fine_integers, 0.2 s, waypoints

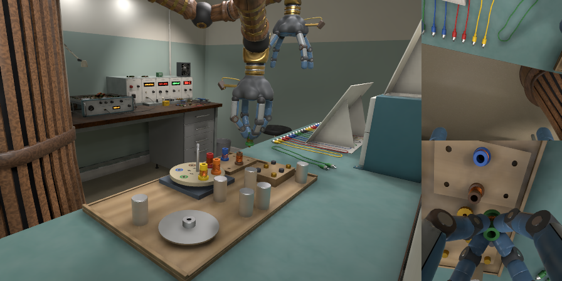R 626 34 122, 0 0 -100, 94 34 0, 13, tips 0 -17 178, 17 0 178, -1 15 179, -16 -1 179. L 777 328 338, 0 0 -100, 37 -93 0, 195, tips 0 110 179, 110 0 179, 0 -110 179, -110 0 179. Camera 548 -838 330, -5 96 -26, 100 6 3
62565,3419,12197,18003,25717,-7,1258,0,-1669,17831,1652,22,17817,-58,1549,17861,-1571,-92,17885,77747,32768,33753,30845,5928,-36,19540,0,10974,17884,10979,0,17881,0,-10978,17881,-10985,0,17878

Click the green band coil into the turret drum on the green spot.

61990,-873,14918,18036,25742,-74,52,0,-247,17028,-355,7,16582,11,-485,16555,582,-33,16590,77731,32686,33765,30860,5932,-29,19540,0,10974,17884,10979,0,17881,0,-10978,17881,-10985,0,17878
